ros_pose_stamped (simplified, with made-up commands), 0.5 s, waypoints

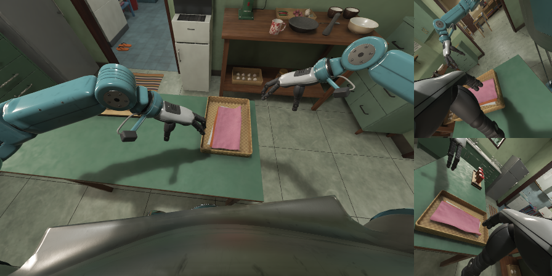R 480 -307 977, 1 1 -100, 60 80 1, 96, tips 15 -12 123, 21 102 126, 4 106 126. L 378 41 968, 1 0 -100, -15 99 0, 96, tips 15 13 123, 22 -106 124, 4 -106 125. Base. Camera 135 -7 1348, 51 -5 -86, -10 -100 0
right_pose: {position: {x: 0.4805, y: -0.3073, z: 0.9775}, orientation: {x: 0.318, y: 0.948, z: 0.005, w: 0.003}}
right_gripper: {position: 0.0960}
right_thumb: {thumb_x: 0.0149, thumb_y: -0.0123, thumb_z: 0.1229}
right_index: {index_x: 0.0214, index_y: 0.1016, index_z: 0.1255}
right_middle: {middle_x: 0.0038, middle_y: 0.1062, middle_z: 0.1256}
left_pose: {position: {x: 0.3779, y: 0.0408, z: 0.9683}, orientation: {x: -0.073, y: 0.997, z: -0.002, w: 0.005}}
left_gripper: {position: 0.0960}
left_thumb: {thumb_x: 0.0148, thumb_y: 0.0127, thumb_z: 0.1227}
left_index: {index_x: 0.0216, index_y: -0.1059, index_z: 0.1240}
left_middle: {middle_x: 0.0039, middle_y: -0.1058, middle_z: 0.1248}
base: {forward: 0.0000, left: 0.0000, turn_left: 0.000}

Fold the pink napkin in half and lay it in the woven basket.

right_pose: {position: {x: 0.4678, y: -0.3166, z: 0.9829}, orientation: {x: 0.318, y: 0.948, z: 0.004, w: -0.001}}
right_thumb: {thumb_x: 0.0151, thumb_y: -0.0122, thumb_z: 0.1238}
right_index: {index_x: 0.0216, index_y: 0.1058, index_z: 0.1238}
right_middle: {middle_x: 0.0038, middle_y: 0.1056, middle_z: 0.1256}
left_pose: {position: {x: 0.3747, y: 0.0599, z: 0.9727}, orientation: {x: -0.072, y: 0.997, z: 0.000, w: 0.003}}
left_thumb: {thumb_x: 0.0149, thumb_y: 0.0127, thumb_z: 0.1227}
left_index: {index_x: 0.0215, index_y: -0.1061, index_z: 0.1240}
left_middle: {middle_x: 0.0040, middle_y: -0.1060, middle_z: 0.1248}
base: {forward: 0.0000, left: 0.0001, turn_left: 0.000}
